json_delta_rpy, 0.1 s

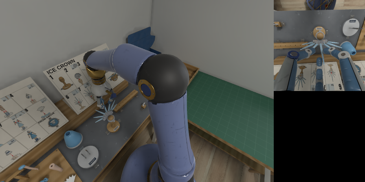R 430 225 224, -4 2 -100, -14 99 3, 26, tips 0 -21 146, 18 11 146, -18 11 146. Base. Camera 18 135 725, 67 -14 -73, -20 -98 0

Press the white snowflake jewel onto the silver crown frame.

{"arm": {"position": {"x": 8.6, "y": -17.2, "z": 1.1}, "rotation": {"roll": 0.0, "pitch": -0.1, "yaw": -3.6}, "grip": 0.20}}
